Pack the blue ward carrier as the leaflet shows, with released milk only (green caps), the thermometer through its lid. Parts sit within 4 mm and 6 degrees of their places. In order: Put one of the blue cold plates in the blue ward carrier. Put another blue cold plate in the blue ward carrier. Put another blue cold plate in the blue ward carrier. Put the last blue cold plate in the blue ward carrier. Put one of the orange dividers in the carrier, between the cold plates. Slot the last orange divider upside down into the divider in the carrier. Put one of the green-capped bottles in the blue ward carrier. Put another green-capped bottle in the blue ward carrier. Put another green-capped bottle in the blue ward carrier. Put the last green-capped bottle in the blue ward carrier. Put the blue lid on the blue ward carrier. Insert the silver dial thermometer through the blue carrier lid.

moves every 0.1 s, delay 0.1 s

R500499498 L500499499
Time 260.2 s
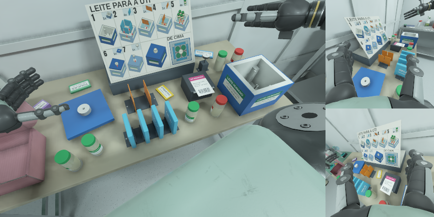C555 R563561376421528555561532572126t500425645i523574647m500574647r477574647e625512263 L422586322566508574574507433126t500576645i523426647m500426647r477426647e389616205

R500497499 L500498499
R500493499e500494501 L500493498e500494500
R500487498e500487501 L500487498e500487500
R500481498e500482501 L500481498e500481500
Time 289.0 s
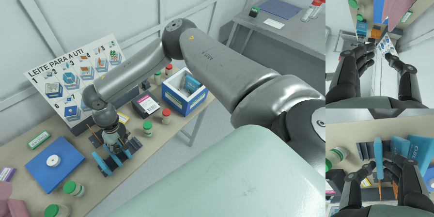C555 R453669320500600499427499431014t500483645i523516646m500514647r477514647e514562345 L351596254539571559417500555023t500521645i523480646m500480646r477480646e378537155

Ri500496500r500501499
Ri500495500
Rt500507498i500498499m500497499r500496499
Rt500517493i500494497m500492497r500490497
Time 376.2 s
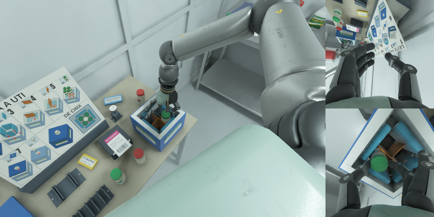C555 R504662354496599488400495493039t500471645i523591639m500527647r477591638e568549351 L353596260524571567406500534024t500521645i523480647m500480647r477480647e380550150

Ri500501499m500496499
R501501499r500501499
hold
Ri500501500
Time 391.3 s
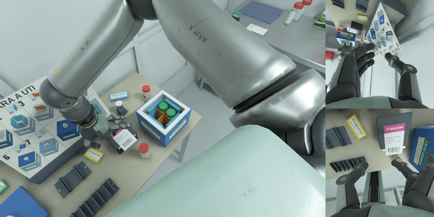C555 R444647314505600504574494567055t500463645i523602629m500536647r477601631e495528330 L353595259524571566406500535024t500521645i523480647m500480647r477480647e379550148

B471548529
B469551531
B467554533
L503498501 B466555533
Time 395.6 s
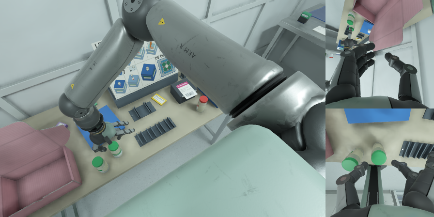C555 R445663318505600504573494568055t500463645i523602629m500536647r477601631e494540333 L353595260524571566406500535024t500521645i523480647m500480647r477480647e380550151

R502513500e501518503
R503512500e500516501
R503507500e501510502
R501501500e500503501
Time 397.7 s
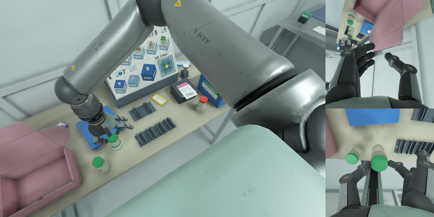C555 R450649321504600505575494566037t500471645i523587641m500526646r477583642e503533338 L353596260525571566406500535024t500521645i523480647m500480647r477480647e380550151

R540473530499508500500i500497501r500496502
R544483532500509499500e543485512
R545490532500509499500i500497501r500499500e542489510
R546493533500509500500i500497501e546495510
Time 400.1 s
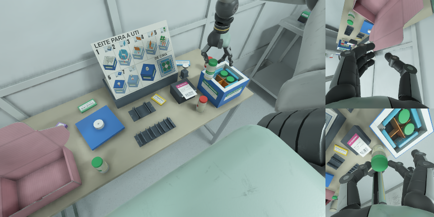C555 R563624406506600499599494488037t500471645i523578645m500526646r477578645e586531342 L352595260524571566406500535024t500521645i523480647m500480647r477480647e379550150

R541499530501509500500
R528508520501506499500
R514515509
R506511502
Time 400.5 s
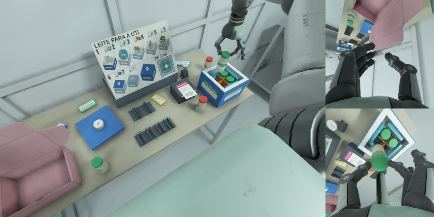C555 R580625419505600498597494477037t500471645i523578645m500526646r477578645e577536347 L352595260524571566406500535024t500521645i523480647m500480647r477480647e379550150

R502502499501501500500
hold
hold
hold
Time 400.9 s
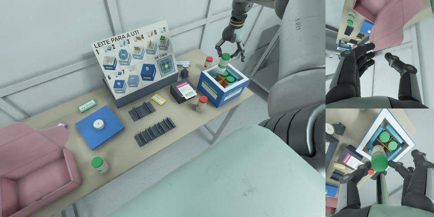C555 R581628420506600499597494476037t500471645i523578645m500526646r477578645e577538347 L352595260524571566406500535024t500521645i523480647m500480647r477480647e379550150

hold
R500500499
R499500498
hold
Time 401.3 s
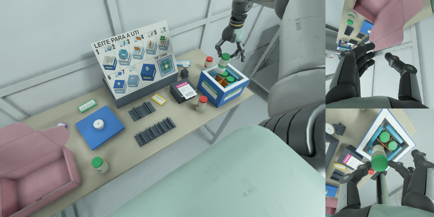C555 R581628420506600499597494476037t500471645i523578645m500526646r477578645e577538347 L352595260524571566406500535024t500521645i523480647m500480647r477480647e379550150

hold
hold
hold
R500509500499500501500t500508498m500488498
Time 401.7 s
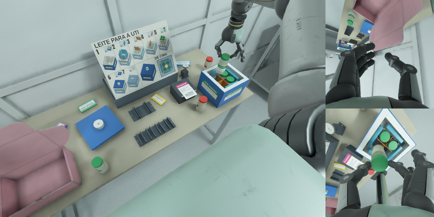C555 R580628419506600499597494476037t500471645i523578645m500526646r477578645e577538347 L352595260524571566406500535024t500521645i523480647m500480647r477480647e379550150

R500520500t500506498m500491498
R500528500500499501500t500505499m500493499e493526504
R500533499t500504499i500502499m500494499r500502499e496528503
R503535498t500504499i500504498m500495499r500504498e495523503
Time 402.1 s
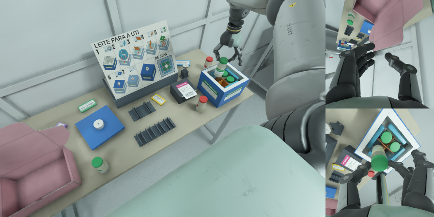C555 R580636420505600498597495476038t500471645i523578645m500527647r477578645e575544349 L352595260524571566406500535024t500521645i523480647m500480647r477480647e379550150

R502535498t500503499i500506497r500506497e491526503
R500534498i500507497m500495499r500507497
R500534498i500507497r500507497
R500530499i500505497m500496499r500505497
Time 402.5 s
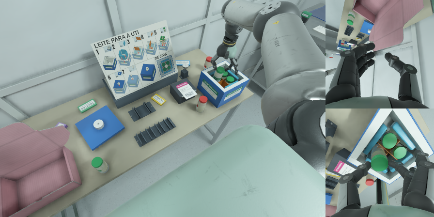C555 R580652420504600498597495476039t500471645i523584642m500527647r477584642e572556350 L352595260524571566406500535024t500521645i523480647m500480647r477480647e379550150

R501524499i500504498r500504497
R501516499t500503500i500503498
R501510498r500503498
Ri500501499
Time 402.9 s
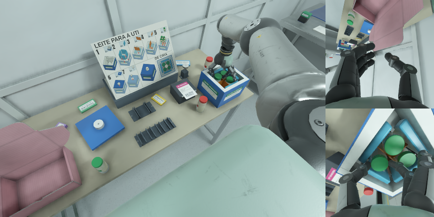C555 R581663420504600498597495476039t500471645i523590639m500528647r477589639e567564350 L352596260524571566406500535024t500521645i523480647m500480647r477480647e379550150

Ri500502499r500502499
R500500499
Rt500503499i500501499
Ri500501499
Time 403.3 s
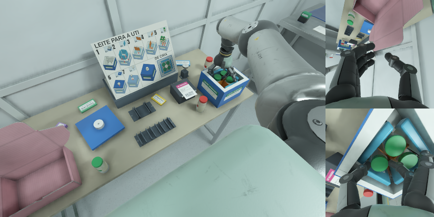C555 R581664420504600499597495476039t500470645i523592637m500527647r477592637e567565350 L352596260524571566406500535024t500521645i523480647m500480647r477480647e379550150

Rt500502499m500497499
Rt500501500i500501500m500499500
Rt500499500m500500501
Ri500499501m500501500
R501498498t500498501
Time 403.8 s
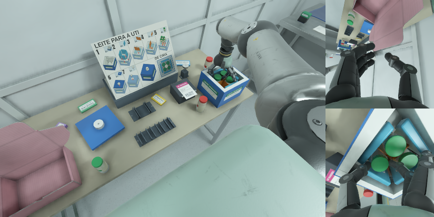C555 R581664420504600499597495476041t500471645i523594637m500529647r477592637e566565350 L352596260524571566406500535024t500521645i523480647m500480647r477480647e379550150

R500489498t500498500m500501499
R500477498t500498500
R499465498500501500500t500498500
R496461494500503500500t500498500i500504496m500501500r500505496
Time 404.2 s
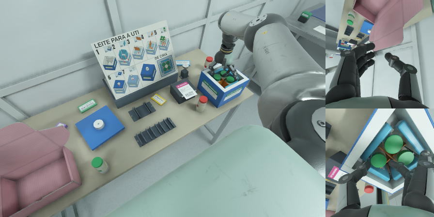C555 R580658420505600499597495476043t500469645i523593637m500530646r477592637e569561350 L352596260524571566406500535024t500521645i523480647m500480647r477480647e379550150

R482472482499509500500t500495500i500506495m500505500r500508494
R469487470499515500500t500494500i500508493m500506500r500508494
R460495466500518500500i500507495r500506495
R458499464501519500500
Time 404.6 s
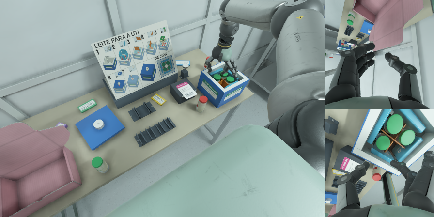C555 R571648412504600498592495461052t500465645i523599632m500534646r477600631e581550347 L352595260524571566406500535024t500521645i523480647m500480647r477480647e379550150

R457501464500519501500
R458502464500520501500i500501499r500503497
R458502464500520501500
R459502464500519500500
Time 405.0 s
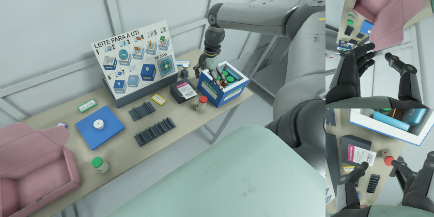C555 R552649397503600498577496436055t500463645i523602630m500536646r477600632e589550343 L352595260524571566406500535024t500521645i523480647m500480647r477480647e379550150

R458501464499520500500
R459502464499520501500
R459502465500519501500e489500505
R459502465500519501500e485500508
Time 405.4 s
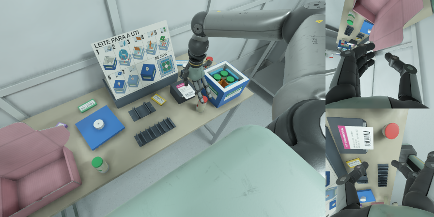C555 R534650382502600497555497417055t500463645i523602629m500536646r477600631e588552343 L352596260524571566406500535024t500521645i523480647m500480647r477480647e379550151

R459501465500520500500e480503510
R459502464500520500500e477504510
R459502465500520500500e473503511
R459501465500520501500e470498511
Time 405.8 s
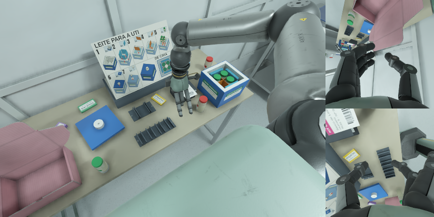C555 R515651367501600498529497404055t500463645i523602629m500536646r477600631e581552347 L352595260524571566406500535024t500521645i523480647m500480647r477480647e379550151

R459501465499519501500e467498510
R459501465499519500500e464502509 Le499497501
R460502465500520500500e461506508
R459502465500520500500e458499506
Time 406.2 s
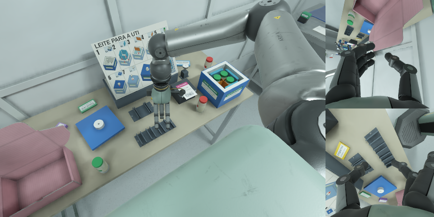C555 R495652350500600497496497400055t500463645i523603629m500536646r477600631e563553352 L352596260524571566406500535024t500521645i523480647m500480647r477480647e380549150

R459502465500520501500e454498505
R460501465499520500500
R460501465499519500500
R459502465499519501500e451503497
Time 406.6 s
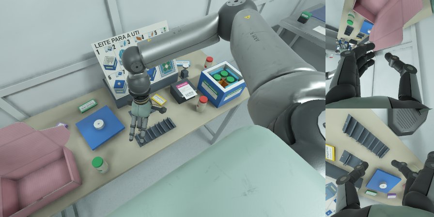C555 R478653337499600497471497404055t500463645i523603629m500536646r477600631e548553353 L353596260524571566406500535024t500521645i523480647m500480647r477480647e380549151

R459501466500520501500e450498493
R459500465500520500500e451502490 Le498500502
R460501465500520500500e453507487
R461503465499520501500e456509485
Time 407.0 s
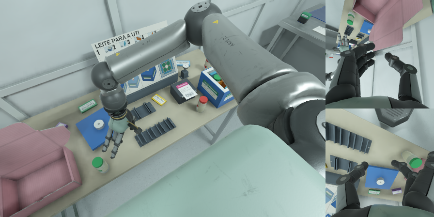C555 R458654320498600497441496419055t500463645i523603629m500536646r477600631e522555349 L353596260524571566406500535024t500521645i523480647m500480647r477480647e380550151

R460501466499519501500e453500481
R460502465500519500500e451500476
R460504466500519500500e455507474
R464507469500517501500e463513475
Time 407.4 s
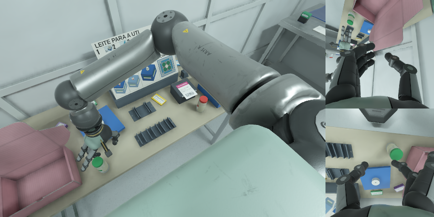C555 R442655307497600497423496436055t500463645i523603629m500536646r477600631e507556342 L353596260524571566406500535024t500521645i523480647m500480647r477480647e380550151

R477514479500512501500e475515481
R490517490500505501500
R499511497
R502503500500500501500
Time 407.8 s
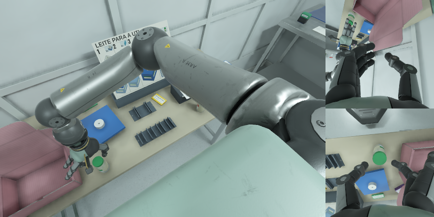C555 R433661300496600497414495448055t500463645i523603629m500536646r477600631e496561335 L353596260524571566406500535024t500521645i523480647m500480647r477480647e381550151

hold
hold
hold
hold
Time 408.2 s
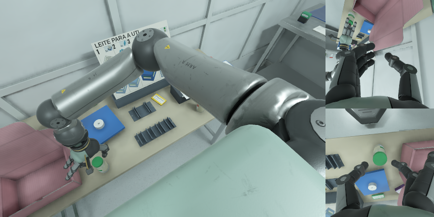C555 R433661300496600497414495448055t500463645i523603629m500536646r477600631e495562334 L353595260524571566406500535024t500521645i523480647m500480647r477480647e380550151

hold
R503499500
hold
hold
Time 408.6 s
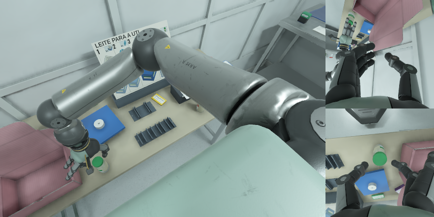C555 R433661300496600497414495448055t500463645i523603629m500536646r477600631e496562335 L353595260524571566406500535024t500521645i523480647m500480647r477480647e380550151

hold
hold
R499507501
R497515502499501501500
R498519501
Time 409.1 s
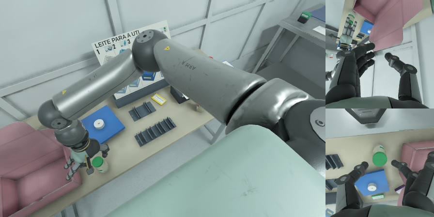C555 R432663300496600497414495449055t500463645i523603629m500536646r477600631e496562335 L353595260524571566406500535024t500521645i523480647m500480647r477480647e380550151

R499518500
R501510499
hold
R502499500
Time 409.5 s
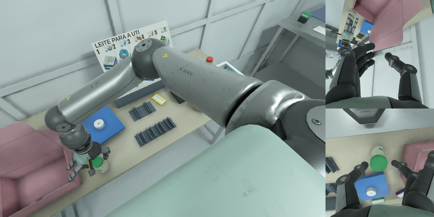C555 R432669300495600496414494449055t500463645i523603629m500536646r477600631e495567333 L353595260524571566406500535024t500521645i523480647m500480647r477480647e380550151

Rt500502500m500499500r500503498
R501500500t500505500m500495500
Rt500509500m500492500
Rt500504500
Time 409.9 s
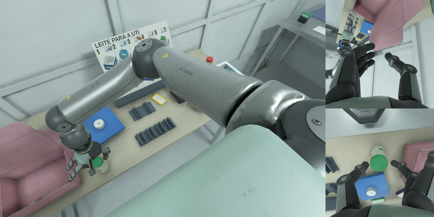C555 R431669301495600496414494449050t500465645i523603629m500533646r477602630e495567333 L353595260524571566406500535024t500521645i523480647m500480647r477480647e380550151

Rt500504499i500499501m500495499r500499501
Rt500508498i500494505m500489497r500494505
Rt500512497m500484496
Ri500494505r500494505
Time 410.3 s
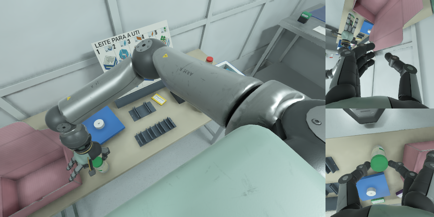C555 R431669300495600496414494449039t500470644i523600632m500526645r477599632e495567333 L353595260524571566406500535024t500521645i523480647m500480647r477480647e380550151

R501496500t500511498i500494505r500494505
R501487500i500493505m500486497r500493505
R502475500i500493505r500493505
R506461502500502500500i500493504m500485496r500494504
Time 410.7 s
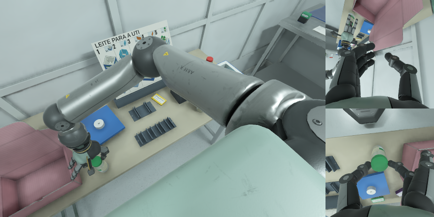C555 R431666300495600496414494449037t500472645i523592638m500526646r477592638e495566333 L353595260524571566406500535024t500521645i523480647m500480647r477480647e380550151

R510451506500504500500i500493504r500494504e506463510
R518450512500507500500i500493504e512449512 Le499498501
R526454517500510499500i500493504e521452514
R535464523500514499500e531465517
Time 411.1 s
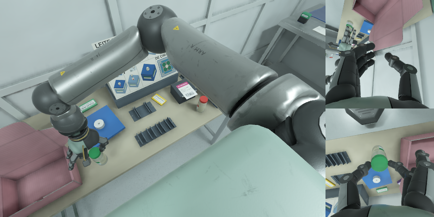C555 R437646304494600497410494456037t500472645i523584642m500526646r477586642e500551338 L353595260524571566406500535024t500521645i523480647m500480647r477480647e380549151

R540473527500517499500e537469517
R544483530500519499500e540478516
R546490531500519498500e545490517
R547493532500519499500e548496515
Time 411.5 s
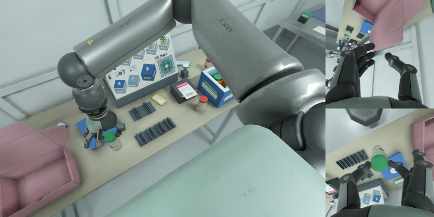C555 R454636316495600499402495481037t500472645i523580644m500526646r477585642e516538346 L353595260524571566406500535024t500521645i523480647m500480647r477480647e380549151

R546494531500520499500e550498513
R547494531500520499500e550499509
R547494531500520499500e549499505
R546494531500519499500e549500502
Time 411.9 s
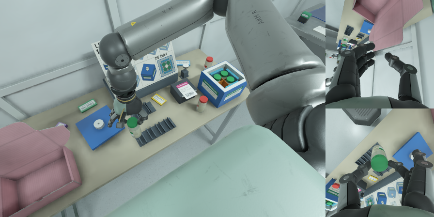C555 R473634330496600500401496510037t500472645i523580644m500526646r477585642e539536351 L353595260524571566406500535024t500521645i523480647m500480647r477480647e380549150

R546494531500519499500e548494498
R547494532500520499500e547489494
R546494531500519499500e545493492
R546494530500519499500e545501491
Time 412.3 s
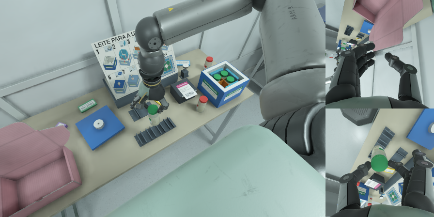C555 R493632343497600501408497539037t500472645i523580644m500526646r477585642e561534351 L353595260524571566406500535024t500521645i523480647m500480647r477480647e380549150

R546495531500520499500e543503489
R547495532501520499500e541504487
R547494531501519499500e537507486
R547494531501519499500e535506485
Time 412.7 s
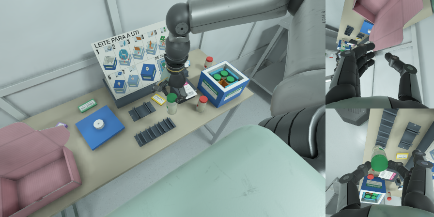C555 R513630357498600502423497564037t500472645i523580644m500526646r477585642e581535345 L352596260524571566406500535024t500521645i523480647m500480647r477480647e380549150

R546494531501519499500e531506485
R545494531501520500500e527506485
R546494531500520500500
R546494531501519499500 L501499499
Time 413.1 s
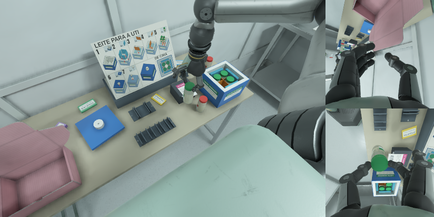C555 R532627371498600502445497584037t500472645i523580644m500526646r477585642e595538338 L352595260524571566406500535024t500521645i523480647m500480647r477480647e379549150

R546494531501519499500
R546494531501520499500
R545494530501520499500
R545494530501520499500e505500496
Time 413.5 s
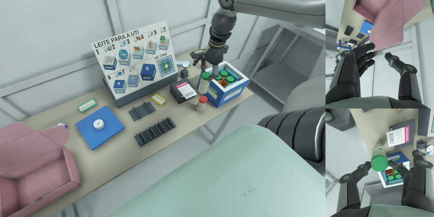C555 R552625385500600503472497596037t500472645i523580644m500526646r477585642e603541333 L352595260524571566406500535024t500521645i523480647m500480647r477480647e379549150

R545495530501519500500e502498498
R545494531502519500500e500498500
R545494531502519499500
R544496530501519499500
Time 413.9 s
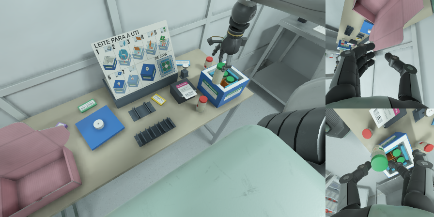C555 R572623398500600504502496600037t500472645i523580644m500526646r477585642e605542331 L352595260524571566406500535024t500521645i523480647m500480647r477480647e379549150

R540500528501518499500
R528509519501512499500
R514515508501506499500
R505511501
